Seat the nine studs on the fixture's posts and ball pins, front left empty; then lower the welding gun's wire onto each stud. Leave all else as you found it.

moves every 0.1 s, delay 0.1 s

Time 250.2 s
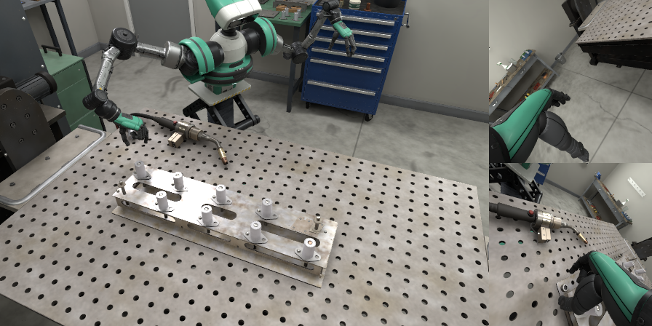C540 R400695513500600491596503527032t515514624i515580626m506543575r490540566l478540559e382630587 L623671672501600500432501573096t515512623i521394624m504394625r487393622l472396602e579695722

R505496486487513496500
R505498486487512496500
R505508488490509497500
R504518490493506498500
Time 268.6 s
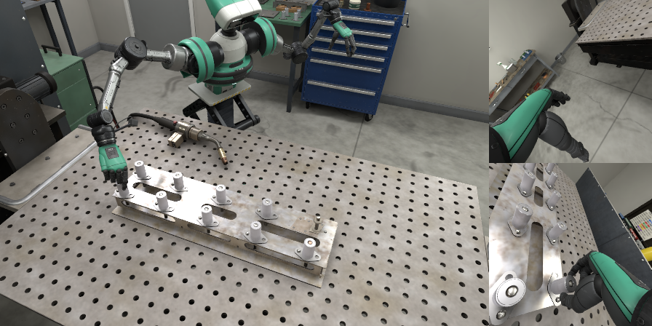C540 R399700463491599492555499417024t515519624i515571626m506545563r490542557l478541552e396631565 L623671672501600500432501573096t515512623i521394624m504394625r487393622l472396602e579695722

R500471500m500500506l500499503
R500474500m500500505r500500502l500500502
R500478500r500500502
R500488500l501500502
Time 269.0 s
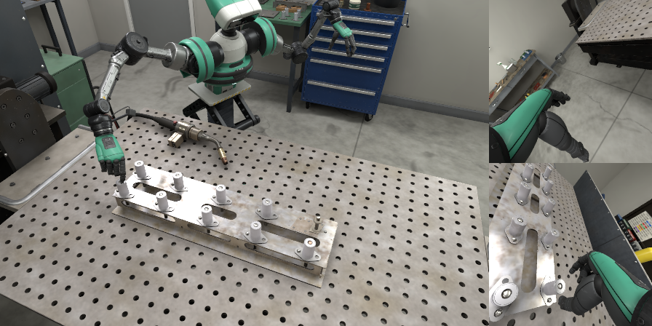C540 R399690463491599492555499417032t515514624i515579625m506543572r490540562l478539556e397626566 L623671672501600500432501573096t515512623i521394624m504394625r487393622l472396602e579695722

Rr500500502
Rr500500502l500500502
hold
Rl500500501
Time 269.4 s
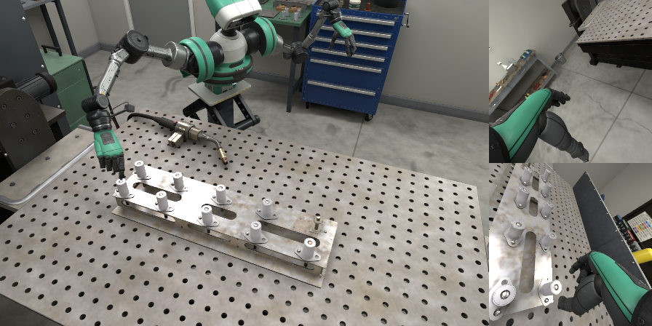C540 R399687463491599492555499417033t515514624i515579625m506543574r490540565l479539559e398625566 L623671672501600500432501573096t515512623i521394624m504394625r487393622l472396602e579695722

Rt500498501i501504501m500500505r500500501
Rt500490501i502513501m499503520r500499514l501498505
Rt500481500i504519500m498524542r499511539l501500525
Rt500478498i505518499m498555544r495546553l497524546
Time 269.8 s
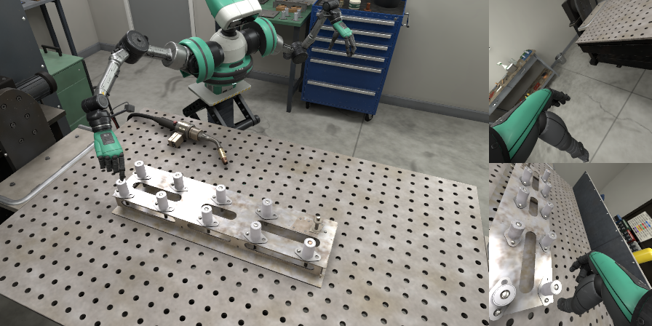C540 R399687463491599492555499417050t515504625i517592626m505547597r490539583l480536568e398626566 L623671672501600500432501573096t515512623i521394624m504394625r487393622l472396602e579695722

Rt501484498i504512499m499553529r498563540l492559539
Ri502507498m500539508r499554515l492562516
Rt500497499i501503499m500517500r501523500l496537497
Rr501510498l500514494
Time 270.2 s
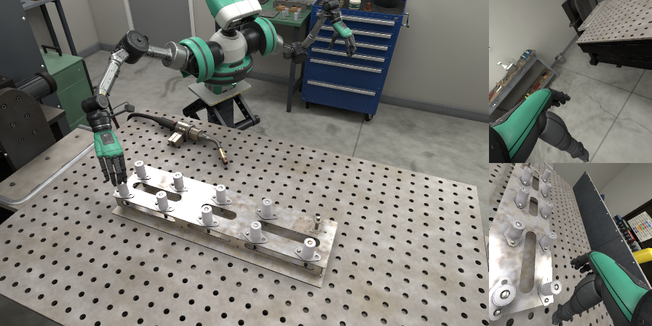C540 R399687463491599492555499417096t515488623i520602625m504602626r487601623l472596607e398626566 L623671672501600500432501573096t515512623i521394624m504394625r487393622l472396602e579695722

R500498500t500502501i500499500m500497500r500500499l501496502
R500488500t500508502i500493501m500489500r500493499l500490503
R500476500t500513501i500490500m500488500r500489500l500490504
R500469500t500512501m500489500r500488500l500492502
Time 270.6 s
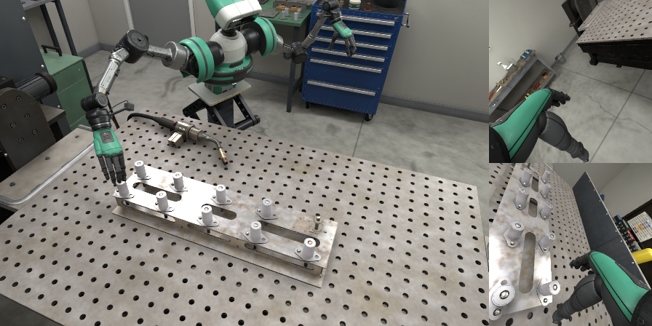C540 R399684463491599492555499417090t515492624i521596627m504598625r488599621l472591608e398625567 L623671672501600500432501573096t515512623i521394624m504394625r487393622l472396602e579695722

R500471500t500508499i500497498m500488500r500488500l500493500
R499481500t500508499i500494499m500488500r500488500
R500493500t500510500i500489500m500490500r500494500l500497500
Rt500510500i500489500m500495500r500495500
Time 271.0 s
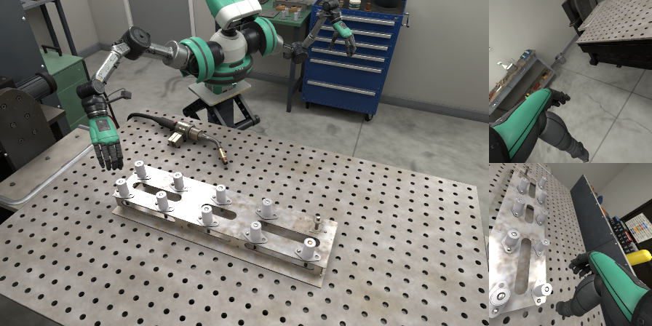C540 R399674463491599492555499417065t515506624i521588625m504583626r488584622l472582609e400622567 L623671672501600500432501573096t515512623i521394624m504394625r487393622l472396602e579695722

Rt500503500i500499500r500496500
Rt500508499i500498500m500497499r500497500
Rt500502500i500498500m500499500
R499497500t500505500i500495500m500498500 L500496501
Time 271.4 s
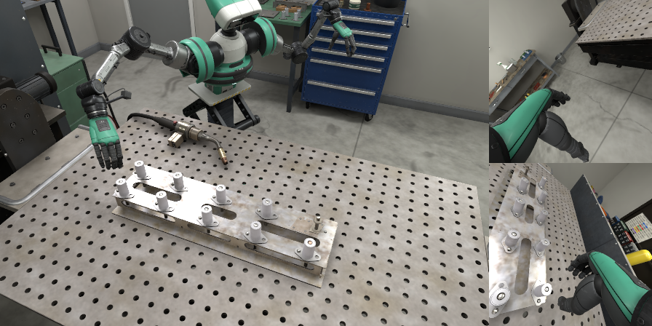C540 R399674463491599492555499417051t515515624i521582626m504579625r488580622l472582609e400622567 L623671672501600500432501573096t515512623i521394624m504394625r487393622l472396602e579695722

R499491501t500499500i500498500m500501500e498494500 L499491501e499492500
R499485501e497487501 L499485501e497486501
R499480501e497480501 L499480501e496480502
R499478501e499479500 L499478501e497477503
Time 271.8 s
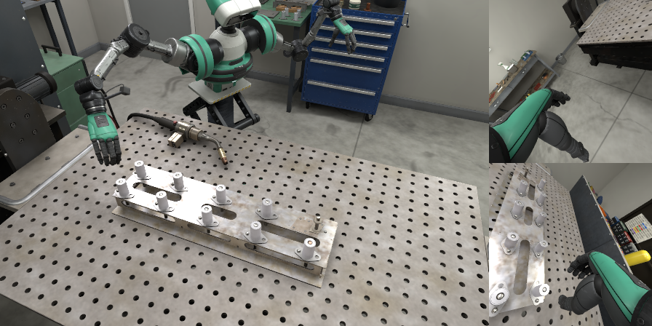C540 R398670463491599492555499417049t515515624i521579626m504579625r488580622l472582609e399619567 L623667672501600500432501573096t515512623i521394624m504394625r487393622l472396602e579692722

R500473500500501499500e500477500 L500474500e499473503
R500473500e500477500 L501473500499500499500e499473503
R500476500e499478501 L500475500e498475503
R500478500e499479500 L500478500500500500500e497477502
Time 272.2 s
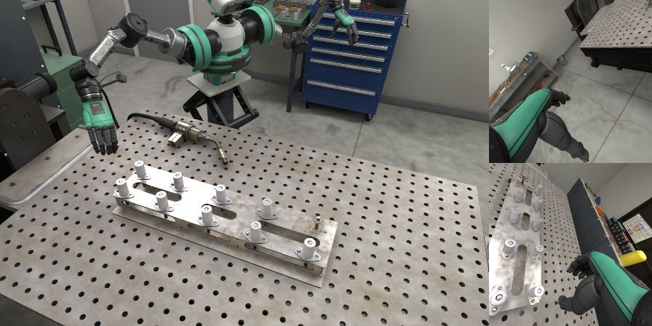C540 R398659463492599493555498416050t515515624i521579626m504579625r488580622l472582609e399610567 L623656673502600499432502573096t515512623i521394624m504394625r487393622l472396602e578681724

R500479500e499479500 L500479500e498476502
R500479500e499479500 L500480500e497478502
R500479500e499480500 L500479500e497478502
R500479500e499480500 L500479499e497478502
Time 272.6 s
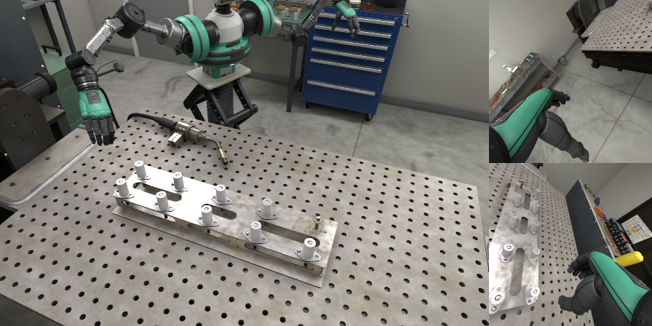C540 R398650463492599493555499416050t515515624i521579626m504579625r488580622l472582609e399602568 L622647673501600499432501573096t515512623i521394624m504394625r487393622l472396602e577671725

R500479500e499479500 L500478499e498477502
R500480500e499479500 L500480500e497478501
R500478500e500478500 L500479500e498477501
R500478500e500479500 L500479500e498477501
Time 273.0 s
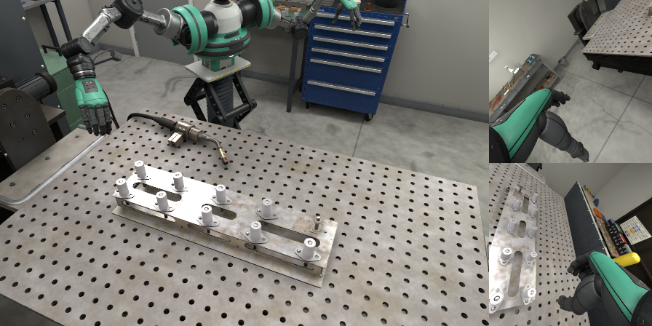C540 R398642463492599493555498416050t515515624i521579626m504579625r488580622l472582609e398593568 L622638672501600499432502573096t515512623i521394624m504394625r487393622l472396602e576662725

R500479499e500480500 L500479500e498477501
R500480499e499479499 L501479500e498478501
R501478500e500478500 L501479500e498477501
R501478500e500478500 L500479500e499477501
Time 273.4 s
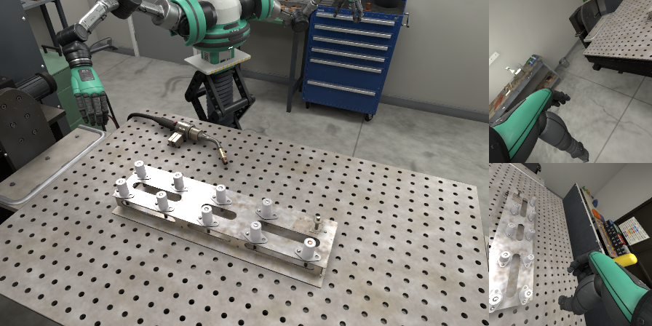C540 R398633463492599493555498416050t515515624i521579626m504579625r488580622l472582609e398585567 L623630672501600499432502573096t515512623i521394624m504394625r487393622l472396602e576652726

R500479500500500501500e500479500 L500480500e499478501
R500479500e500479499 L500479499e499478500
R500480500e500479499 L500479499e499478500
R500481500e500480499 L500480500e499479500
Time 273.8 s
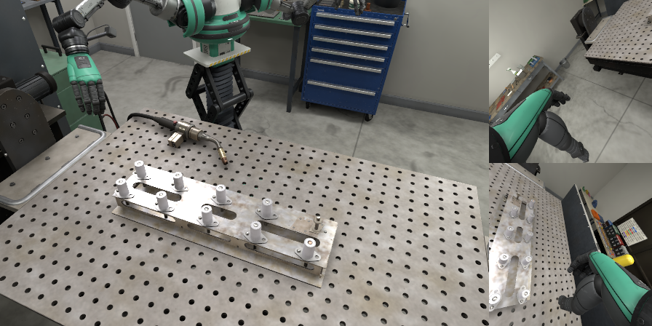C540 R399624463491599493555499416050t515515624i521579626m504579625r488580622l472582609e398576567 L623621672501600499432501573096t515512623i521394624m504394625r487393622l472396602e575643726

R500483500e500481499 L500483500e498481500
R500486500e499482499 L500487500501500500500e497484500
R500492500e499488499 L500492500e497490498
Le499496499
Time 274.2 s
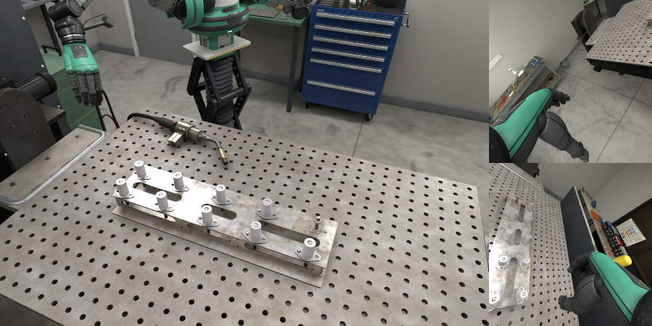C540 R398617463491599493555499416050t515515624i521579626m504579625r488580622l472582609e398568567 L623614672501600500432501573096t515512623i521394624m504394625r487393622l472396602e574635726

R500501500
L500499500
hold
hold
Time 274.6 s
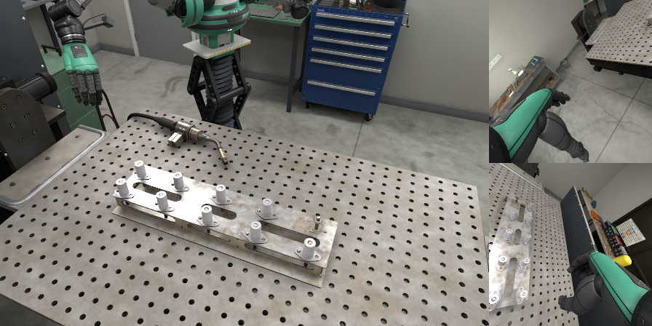C540 R398618463491599493555499416050t515515624i521579626m504579625r488580622l472582609e398567567 L623614672501600500432501573096t515512623i521394624m504394625r487393622l472396602e574635726

B500501499
B503503496
B509508492
B515514487
L505502499500500501500 B520519481
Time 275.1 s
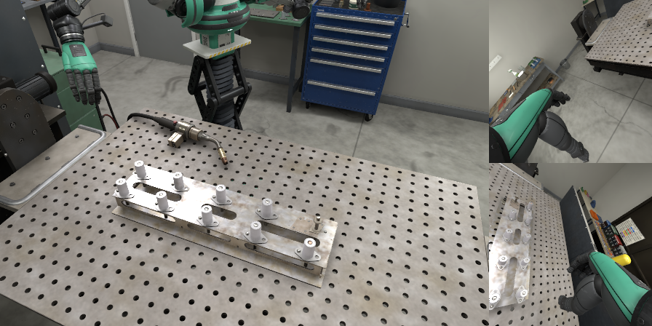C540 R397618464491599493554499416050t515515624i521579626m504579625r488580622l472582609e399566568 L624614671502600500433501574096t515512623i521394624m504394625r487393622l472396602e577634725

B526524476
B531528472
B535532468
B539535464
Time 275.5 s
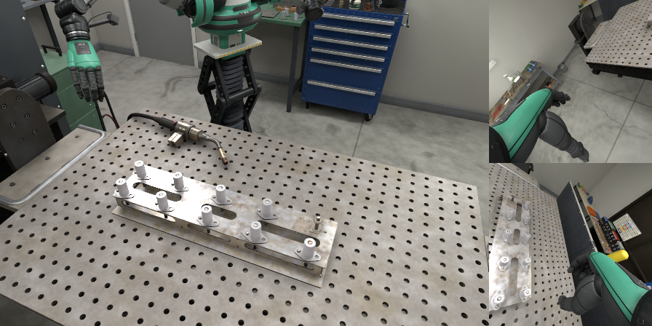C540 R399617468490599493548499412050t515515624i521579626m504579625r488580622l472582609e407566572 L639614660501600500437501578096t515512623i521394624m504394625r487393622l472396602e595634717

B543539460
B545540458
R503499499 B547542457
B548543456
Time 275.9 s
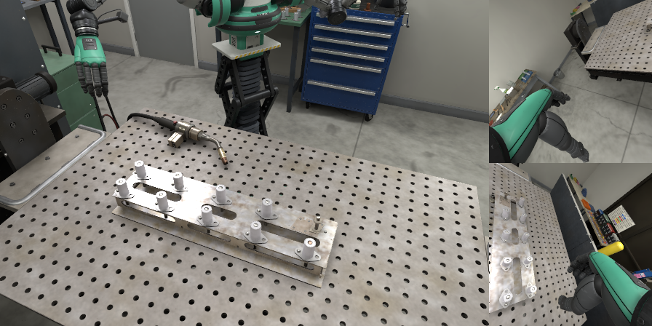C540 R401618475490599494538499408050t515515624i521579626m504579625r488580622l472582609e421566577 L660614639501600500447501584096t515512623i521394624m504394625r487393622l472396602e623634701

L500499499 B549544455
B548543456
B547542457
B545540459
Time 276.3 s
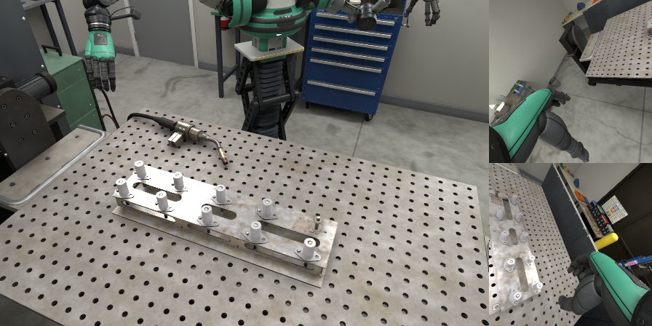C540 R406617482489599496526499404050t515515624i521579626m504579625r488580622l472582609e437566582 L683614613501600500458501591096t515512623i521394624m504394625r487393622l472396602e654634679

B543538461
B539535464
B535532468
B530528472
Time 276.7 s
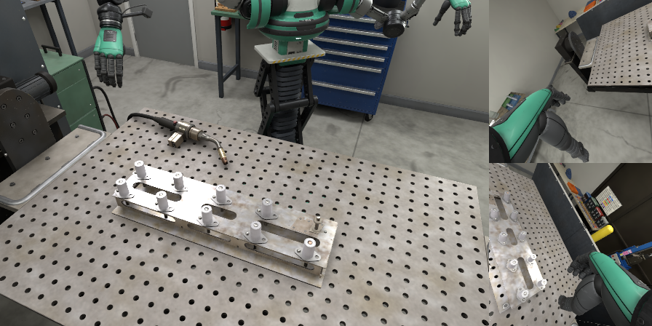C540 R410617488488599497515499401050t515515624i521579626m504579625r488580622l472582609e452566584 L700615587500600500468500595096t515512623i521394624m504394625r487393622l472396602e678634656

B525523477
B520518481
B514513487
B508508492
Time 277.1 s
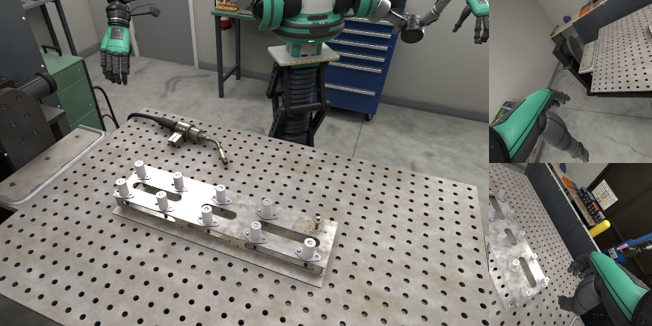C540 R413617492488599498508499400050t515515624i521579626m504579625r488580622l472582609e461566584 L710615570500600500475500597096t515512623i521394624m504394625r487393622l472396602e692634641

hold
hold
hold
hold
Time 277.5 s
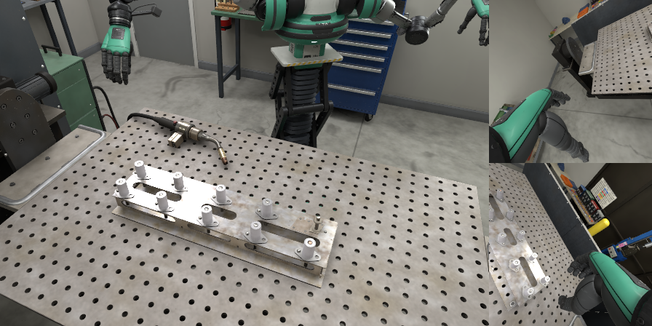C540 R413617493488599498507499400050t515515624i521579626m504579625r488580622l472582609e463566584 L711614566501600500476500597096t515512623i521394624m504394625r487393622l472396602e695634637

hold
hold
R501500500
R501505502501499499500
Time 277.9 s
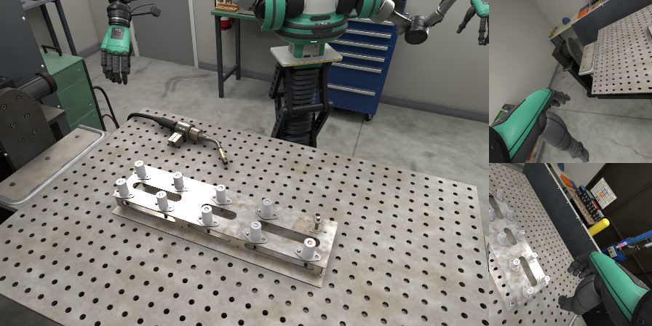C540 R413617493488599498507499400050t515515624i521579626m504579625r488580622l472582609e463566584 L711614566501600500476501597096t515512623i521394624m504394625r487393622l472396602e694634637

R504514506502498497500
R508525510504497494500e499503500
R512536515506496491500e499503498
R516545521507496488500e498505498
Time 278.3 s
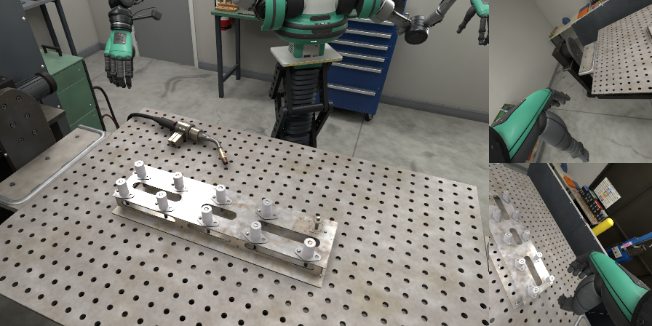C540 R415625496494600502510502401050t515515624i521579626m504579625r488580622l472582609e463568584 L710614567501600499476501597096t515512623i521394624m504394625r487393622l472396602e694634637

R520552527507496485500e495507500
R522556534507496482500e495509500
R523557541506497480500e494510500
R523557547505500478500e495510500
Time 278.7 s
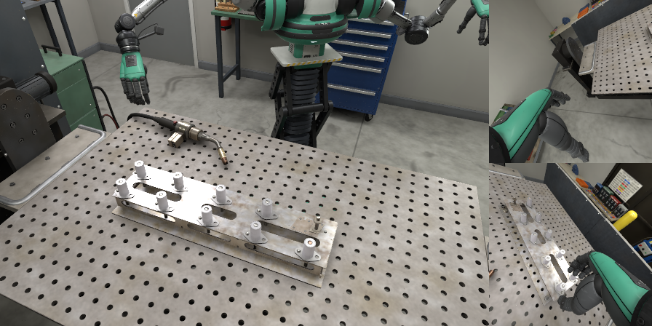C540 R423643506512599510516508402050t515515624i521579626m504579625r488580622l472582609e461570585 L711614566501600500476501597096t515512623i521394624m504394625r487393622l472396602e694634637

R522553550503504478500e494511501
R518547552501507479500e496510501
R514542553499511481500e495511502
R508536553497515484500e495510503
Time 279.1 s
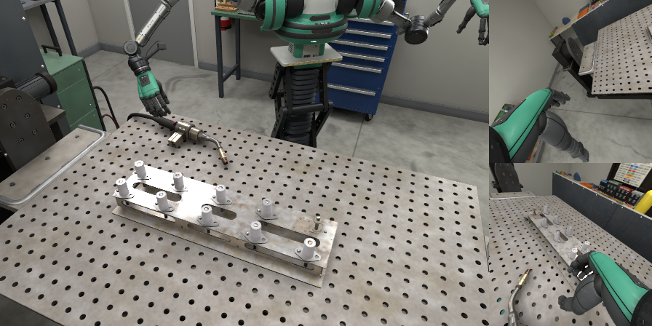C540 R433665526542590513515507401050t515515624i521579626m504579625r488580622l472582609e459574585 L710614567501600499476501597096t515512623i521394624m504394625r487393622l472396602e694634637

R502531553496518488500e495509504
R495526553495520493500e495509503
R489521552496521497500e496508503
R485516551497521501500e496507503
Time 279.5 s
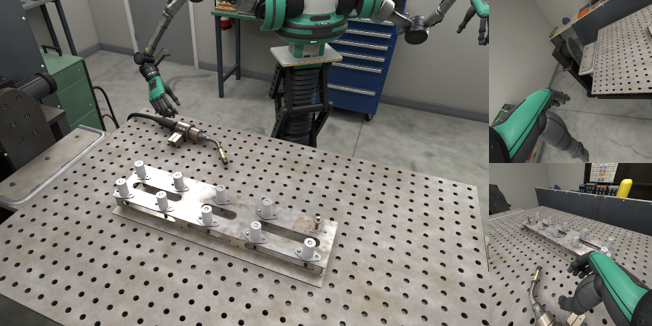C540 R435678547558581495491500400050t515515624i521579626m504579625r488580622l472582609e457578587 L710614567501600500476501597096t515512623i521394624m504394625r487393622l472396602e694634637

R483512549498520504500e497505504
R482508545499519507500e498503503
R483506540499516508500e498504503
R485503535500513508500e498503503
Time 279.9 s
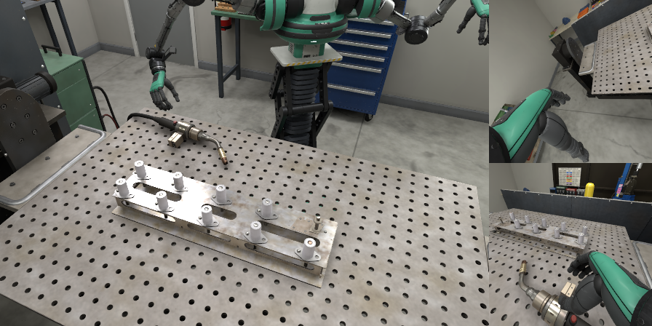C540 R427683566549584476463495407050t515515624i521579626m504579625r488580622l472582609e456580588 L710614567501600499476501597096t515512623i521394624m504394625r487393622l472396602e694634637

R488501527501510506500e499502501
R492500517501506504500
R496500508
hold
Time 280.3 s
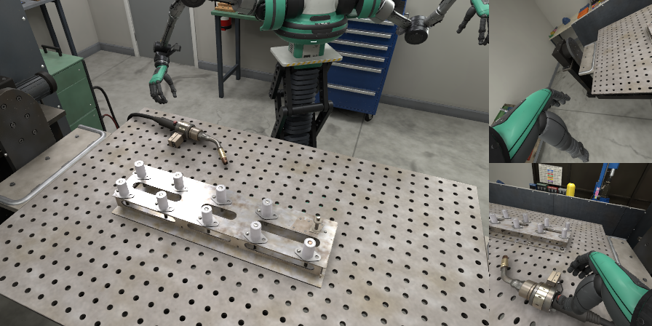C540 R421684578537588469450491414050t515515624i521579626m504579625r488580622l472582609e455581589 L711614567501600499476501597096t515512623i521394624m504394625r487393622l472396602e694634637

hold
hold
hold
R500507499t500496500i500504500m500503500r500503500l500503500
R500516499t500492500i500508500m500508500r500508500l500507500
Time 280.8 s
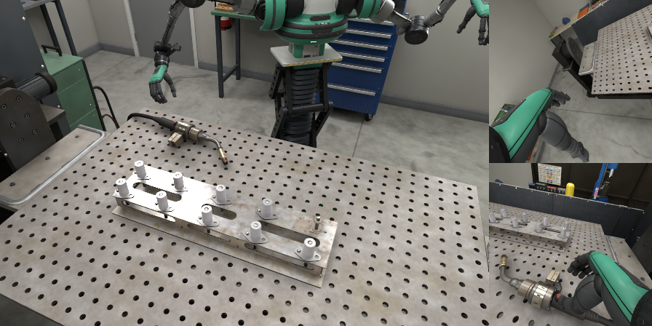C540 R421684578537588470450491414050t515514624i521579626m504580625r488580622l472582609e455581589 L711614567501600499476501597096t515512623i521394624m504394625r487393622l472396602e694634637

R500525498500501500500
R499529498
R499531498l500501500
R499532498
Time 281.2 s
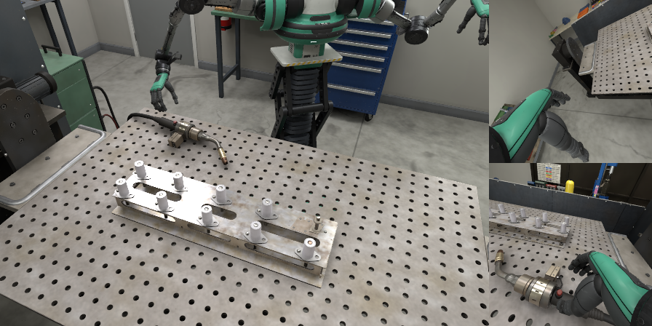C540 R421695578537588469449491414065t515507624i521587626m504587625r488588622l472589609e453588591 L710614567501600499476501597096t515512623i521394624m504394625r487393622l472396602e694634637

R500531497
R501529498
R502526498
R503524498
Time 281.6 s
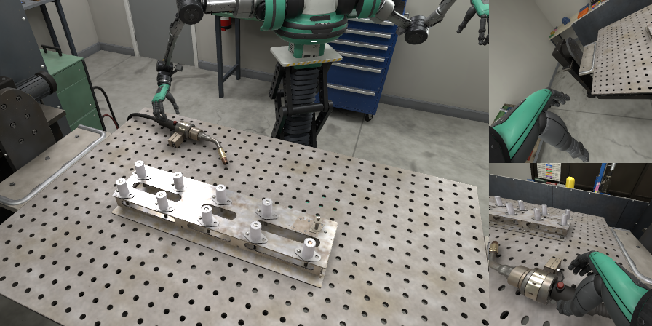C540 R421707577537588469450491414065t515507624i521587626m504587625r488588622l472589609e451598594 L710614567501600499476501597096t515512623i521394624m504394625r487393622l472396602e694634637

R504522497
R505521498
R505520498
R504520498
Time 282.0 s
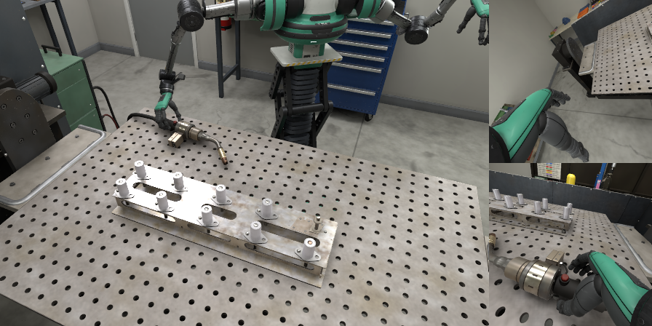C540 R423717576537588469449491414065t515507624i521587626m504587625r488588622l472589609e450605597 L710614567501600499476501597096t515512623i521394624m504394625r487393622l472396602e694634637

R503517498
R503514498
Rt500504500i500499500m500497500r500497500l500499500
R503505500t500509500i501498500m500492500r500492500l500493500
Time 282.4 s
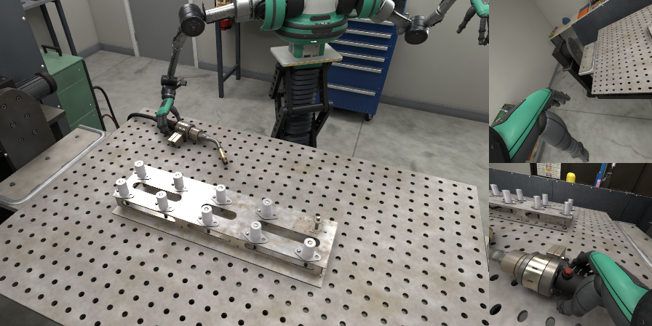C540 R423723575536588469449491414068t515507624i519591625m504587625r488588622l472589609e451611598 L710614567501600499476501597096t515512623i521394624m504394625r487393622l472396602e694634637

R502500500t500513500m500488500r500488500l500490500
Rt500512500m500488500r500488500
Rt500510500m500488500r500488500l500492499
Rt500509500m500488500r500500499l500490500
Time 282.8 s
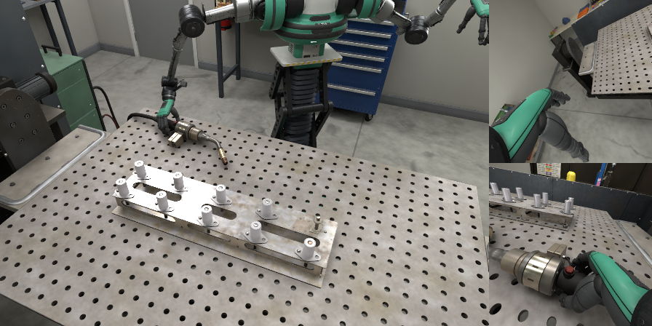C540 R423724575537588469449491414048t515520624i520591625m504574625r487578622l472578610e451612598 L710614567501600500476501597096t515512623i521394624m504394625r487393622l472396602e694634637

Rt500509500m500488500r500501499l500489500
Rt500509500m500495500l500488500
Rt500496500m500495500l500495500
Rt501511497i501489501m500498499r500498500l500507500
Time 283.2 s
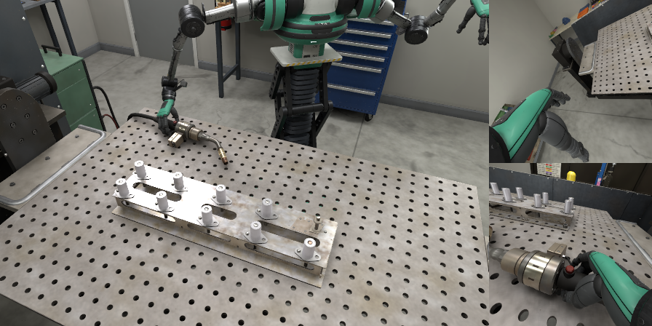C540 R424724575537588469449491414035t515528625i520592625m504562625r487579621l472565610e451612598 L710614567501600499476501597096t515512623i521394624m504394625r487393622l472396602e694634637

Rt503526490i501481500m500494497r500496500
Rt505539482i501473498m500491495r500495499l500506500
Rt504534484l500499499
R501499499500500500500t505533484i500487497m500491497l501498500
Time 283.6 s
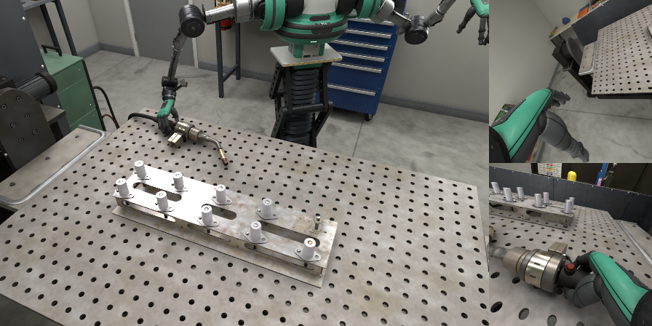C540 R424724575536588470450491414012t515536622i520570624m504557623r487580622l472574609e451612599 L710614567501600499476501597096t515512623i521394624m504394625r487393622l472396602e694634637

Rt504531485i500491498m501491498l501497500
R501498500t504530485i500488497m501490497l500497500
Rl500497500
R501498500
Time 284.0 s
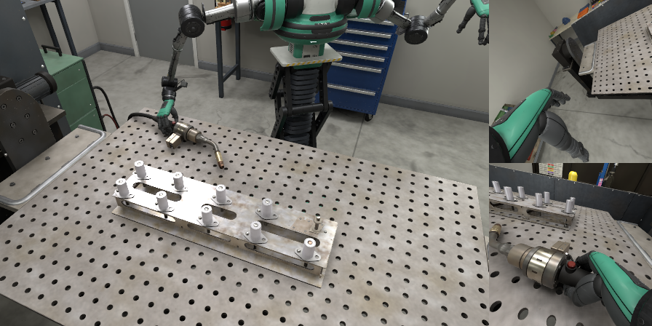C540 R424724575536588470450491414009t516539622i520570624m504555624r487579621l472572609e451612598 L710614567501600500476501597096t515512623i521394624m504394625r487393622l472396602e694634637

Rm501490496l500497500
hold
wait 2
R501493500500502500500
R502488500501502501500
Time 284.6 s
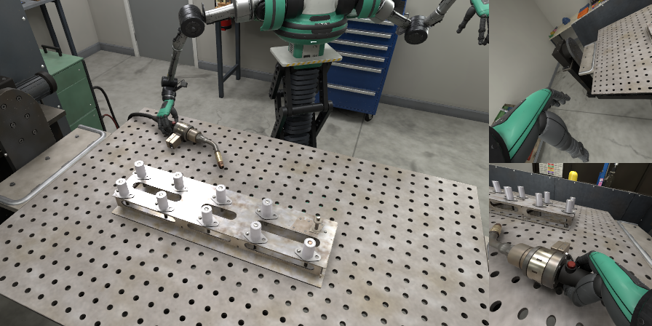C540 R424724575536589470451491414009t516539622i520570624m505555624r488579621l472571609e451612598 L710614567501600500476501597096t515512623i521394624m504394625r487393622l472396602e694634637

R502482500502502503500
R501475499502501504500t503531484m500489495r500496500
R500468499501501504500
R499459500500501503500r500496500
